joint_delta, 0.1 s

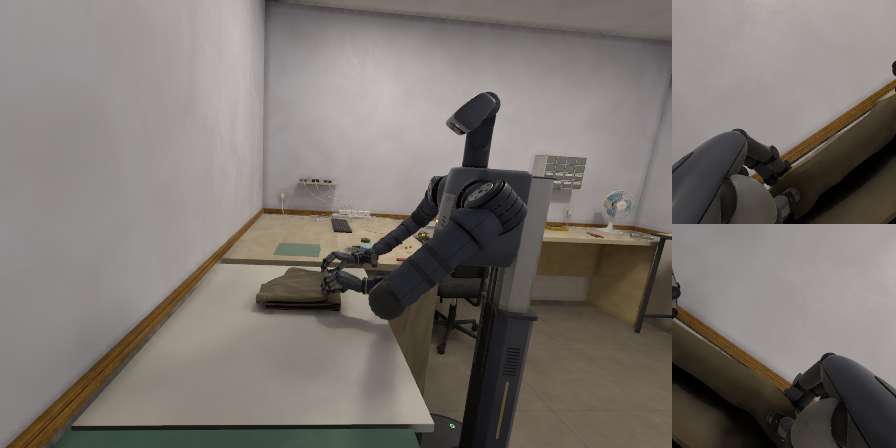R joints -1 64 -42 100 66 27 -11, 498 -290 64, 66 33 -67, 63 25 74, 0, tips 21 46 121, 17 62 127, 3 57 125, -13 52 122, -27 53 109. L joints 44 7 -106 93 -43 -89 107, 471 -100 65, 72 -15 -67, -67 6 -74, 2, tips 20 -45 121, 24 -63 127, 5 -61 126, -13 -55 123, -28 -55 110. Torso joints 745. Base. Camera 389 968 532, 6 -98 -20, -100 -8 6

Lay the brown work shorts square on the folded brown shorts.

R496498491490487516511500t499525485i503475490m501491495r500500500 L489497493488485497511498t500476487i497523491m500512495r500502499 B500500500
